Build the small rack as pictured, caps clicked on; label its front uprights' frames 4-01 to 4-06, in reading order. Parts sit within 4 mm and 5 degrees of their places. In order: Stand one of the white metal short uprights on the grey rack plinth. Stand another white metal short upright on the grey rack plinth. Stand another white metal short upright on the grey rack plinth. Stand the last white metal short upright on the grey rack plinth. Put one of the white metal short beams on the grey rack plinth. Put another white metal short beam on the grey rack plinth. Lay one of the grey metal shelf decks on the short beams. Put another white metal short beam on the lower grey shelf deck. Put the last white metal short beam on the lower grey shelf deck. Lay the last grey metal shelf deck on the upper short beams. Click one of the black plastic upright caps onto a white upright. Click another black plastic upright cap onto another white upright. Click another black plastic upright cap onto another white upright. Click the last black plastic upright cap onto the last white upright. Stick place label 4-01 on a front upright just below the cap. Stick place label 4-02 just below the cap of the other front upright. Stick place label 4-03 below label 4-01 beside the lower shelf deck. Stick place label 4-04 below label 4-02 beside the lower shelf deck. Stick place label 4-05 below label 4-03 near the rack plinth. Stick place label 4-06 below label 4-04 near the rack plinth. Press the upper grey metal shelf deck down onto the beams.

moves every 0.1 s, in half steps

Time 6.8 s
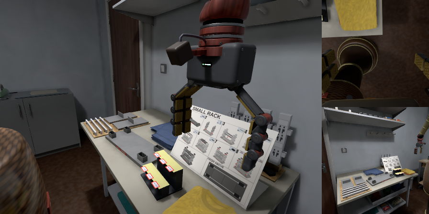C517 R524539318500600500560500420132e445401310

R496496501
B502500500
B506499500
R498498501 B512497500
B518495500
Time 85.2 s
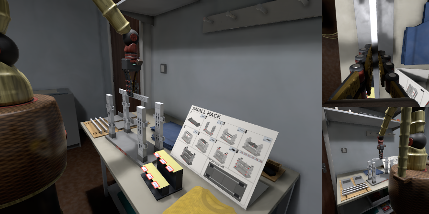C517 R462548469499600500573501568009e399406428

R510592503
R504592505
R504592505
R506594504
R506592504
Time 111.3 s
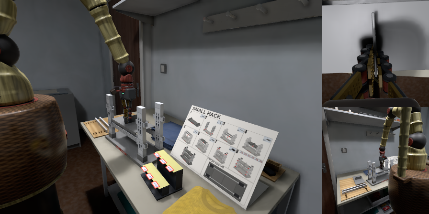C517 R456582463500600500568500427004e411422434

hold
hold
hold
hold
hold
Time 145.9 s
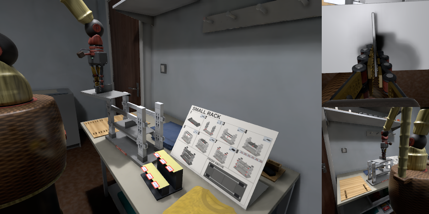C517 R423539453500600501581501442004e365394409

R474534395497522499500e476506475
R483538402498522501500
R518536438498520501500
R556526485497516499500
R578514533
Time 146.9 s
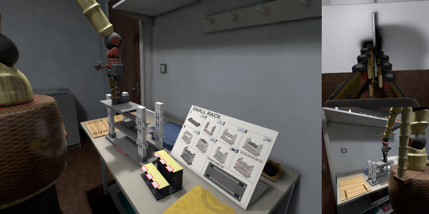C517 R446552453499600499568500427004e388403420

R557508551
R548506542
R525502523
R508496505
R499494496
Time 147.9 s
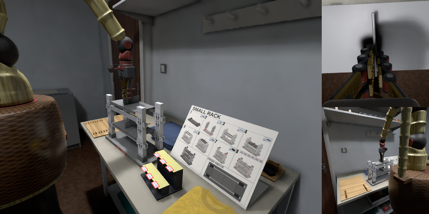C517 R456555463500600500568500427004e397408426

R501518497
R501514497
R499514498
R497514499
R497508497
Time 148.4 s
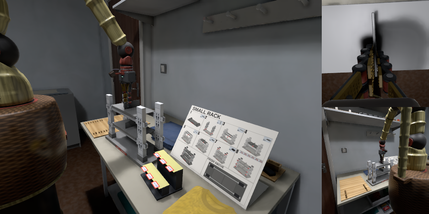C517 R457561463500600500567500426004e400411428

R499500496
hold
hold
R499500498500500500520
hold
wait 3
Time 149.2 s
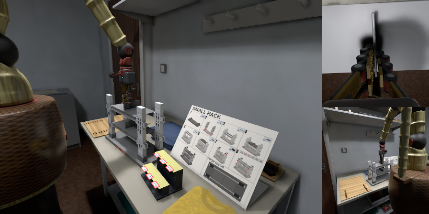C517 R457561463500600500567500426009e401411428

R499498496
hold
hold
R499482498
R499458498
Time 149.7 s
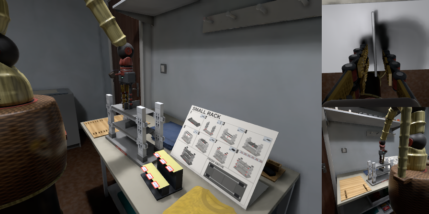C517 R456561463500600500567500426026e400410428

R500436500
R500428500
R508426510500500500513
R524426530
R538438550
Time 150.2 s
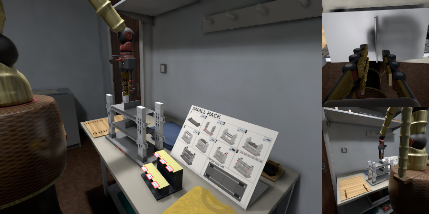C517 R459542466500600500567500426026e393403424

R543460565
R530500553
R504544522
R477552479
R460524438
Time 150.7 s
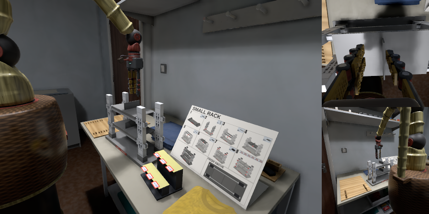C517 R463545475499600499567500426039e398407430

R457488424502500499500
R466464438
R482464464
R496482489
hold
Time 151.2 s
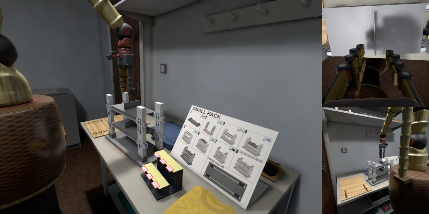C517 R456540463500600500567500426039e390402422

hold
hold
R495494493
hold
R495494493
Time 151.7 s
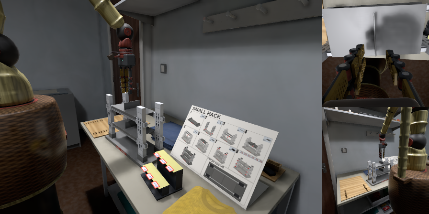C517 R456540463500600500567500426039e390402422

R495496493
R498496494
hold
hold
hold
hold
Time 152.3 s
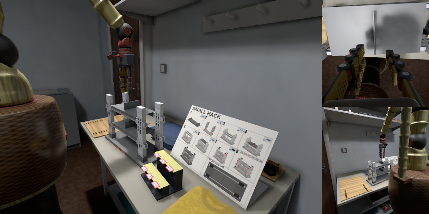C517 R456540462500600500567500426039e389401421

B501495500
B503487500
B506479500
B508471500
B510464500
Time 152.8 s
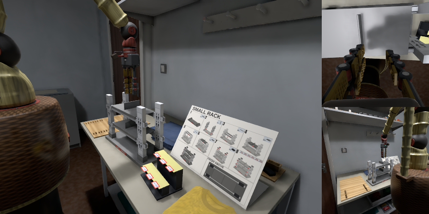C517 R464540456500600500567500426039e397401416

B512457500
B513450499
B514444499
B516440500
B517437500
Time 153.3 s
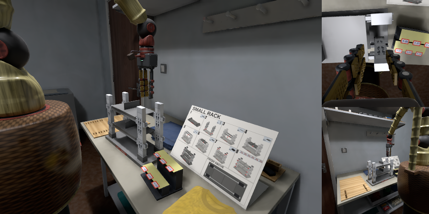C517 R488540436500600500567500426039e418401397

B518434499
B518433499
B518432500
B518433500
B517434499
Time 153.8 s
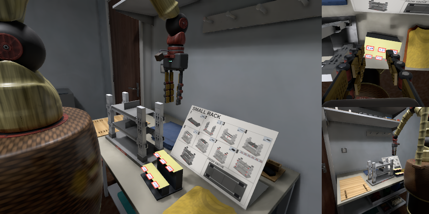C517 R517540412500600500567500426039e447401373

B517437499
B516441500
B514446500
B513451499
B512457499
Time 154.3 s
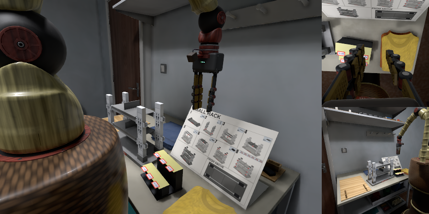C517 R542540392499600500567500426039e472401353

B509464500
B507471500
B505480500
B503488500
hold
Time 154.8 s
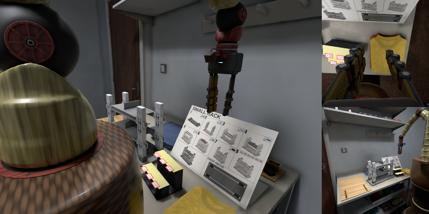C517 R551540384499600500567500426039e483401343

hold
hold
hold
hold
hold
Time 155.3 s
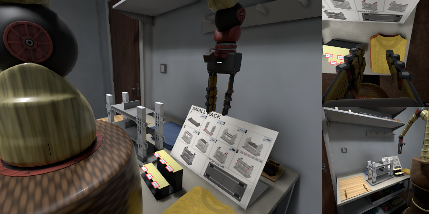C517 R550540384500600500567500426039e483401343

hold
hold
hold
R513508529
R532518563
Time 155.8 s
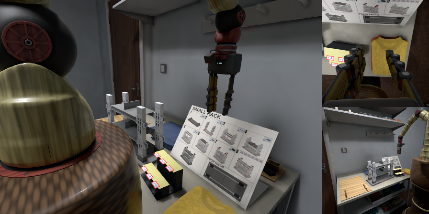C517 R552541388500600500567500426039e485402345

R542514585
R546500594
R544488597
R543486593502498499500
R547490591
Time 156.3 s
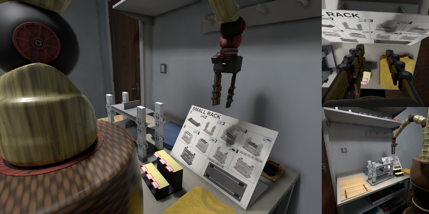C517 R565541415499600499567500426039e497411360

R550502590
R557516585
R560526582
R561538573
R562548564503498497500
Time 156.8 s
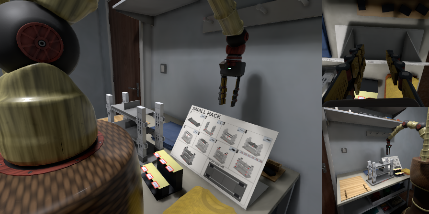C517 R581549438499600499568500426039e510427376

R563556555
R562562552
R558572547
R553580544
R541586542
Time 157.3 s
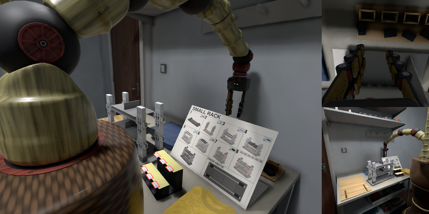C517 R597569453499600499568500427039e524453388

R528588541501498497500
R503592537
R482594532503498497500
R464594524
R455590517
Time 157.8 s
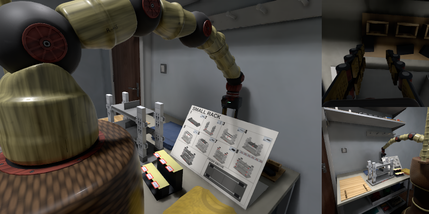C517 R594595463500600499569500428039e527476396

R461584510502498499500
R474572505
R487542500
R497512499
hold
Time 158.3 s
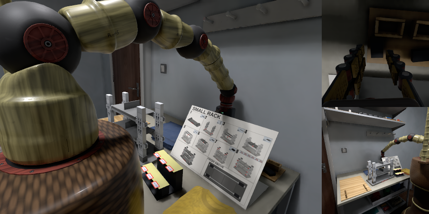C517 R590608465500600500570500428039e525485399

R496494495
R496498495
R500516494502502499500
R504534492
R502540493
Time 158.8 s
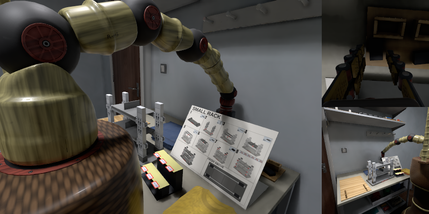C517 R590613464500600500569500428039e526489399

R500536496
R499530496
R496528495
R497516497
hold
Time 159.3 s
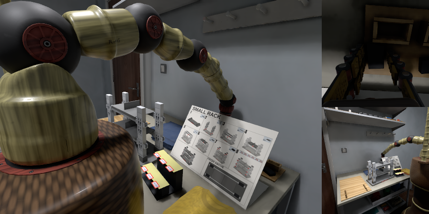C517 R590621464500600500569500428039e526497399

hold
R498496494502500499461
hold
hold
hold
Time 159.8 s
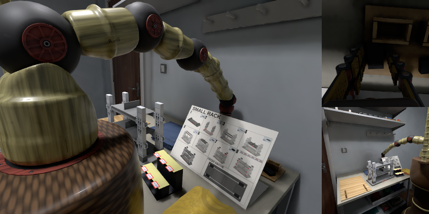C517 R590621464500600501569500428038e526496399

hold
hold
hold
hold
R499490496
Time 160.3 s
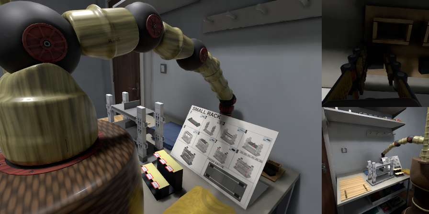C517 R590621464500600501569500428028e526496399

R499466496
R497436499500498500500
R493416515498490501500
R486414531498482501500
R482424549498472501500
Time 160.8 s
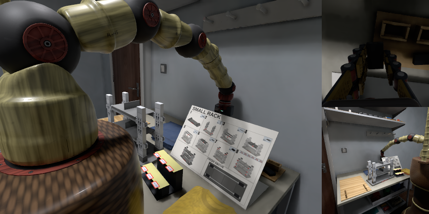C517 R589603469501600501576500435028e524485400

R478436561500466500500
R472444564500464500500
R467442561500462500500
R452438554500462500500
R436436545500464500500
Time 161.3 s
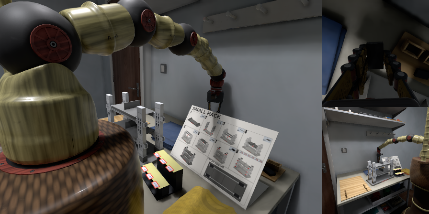C517 R579588486501600500594499465028e518483407

R422436537501466502500
R415438529501468502500
R410444521501470502500
R406446518500472500500
R404450512500474500500
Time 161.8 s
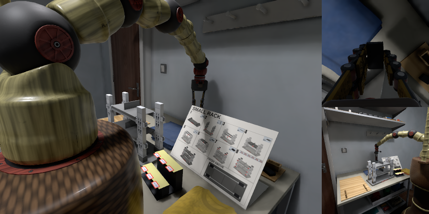C517 R555574494501600501600499493028e505463410

R403452508499476503500
R402452506499478503500
R403452508499478503500
R403454508500478500500
R400456507500478500500
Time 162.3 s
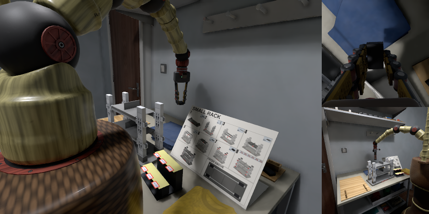C517 R528562497501600501599499514028e490447410

R400458507499478503500
R400458507499478503500
R400460507499480503500
R398460508500480500500
R398462508500480500500
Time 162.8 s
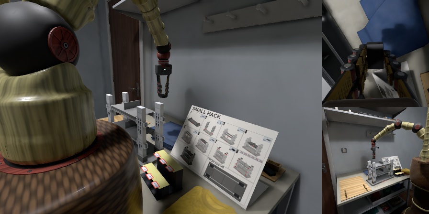C517 R501552500501600500594499534028e475436408

R398462508501480502500
R398464508499480503500
R398466508499480503500
R398468508500480500500
R398466508500480500500
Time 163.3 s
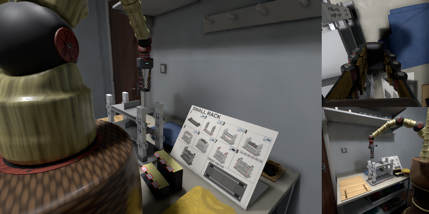C517 R473544503501600500586499551028e461430407

R397464508501480502500
R397466508501480502500
R401472509501480502500
R407482507500482500500
R429510503498486501500
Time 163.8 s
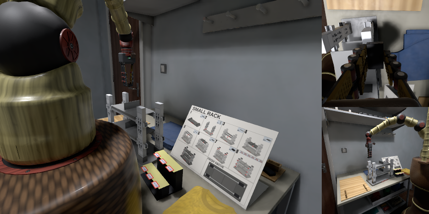C517 R446538506501600500575499566028e449428407

R454532502501490502500
R481526501
hold
hold
R500494494500500500500
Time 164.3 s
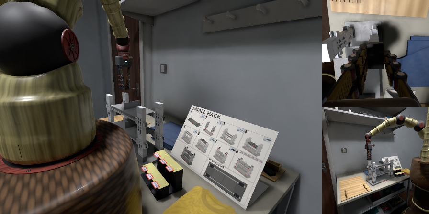C517 R443542506500600500573500568028e446430409

hold
R497500497
R499512496
R499522492
R499524492
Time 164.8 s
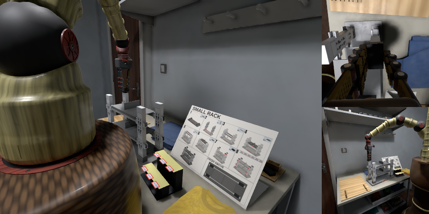C517 R442546506500600500573500568028e446431410

R500518494
R499516496
R499520496
R500526494
R499530492
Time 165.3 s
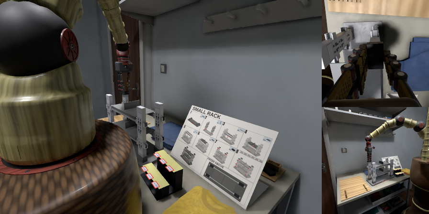C517 R442550506500600501573500568028e446434411

R499544492
R499556492
R499558492
hold
hold
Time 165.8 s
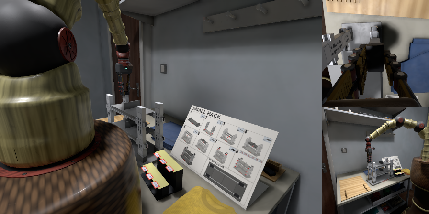C517 R442553507500600501573499568028e446436413

hold
R499526485
R498512488
R499498492
R499486492
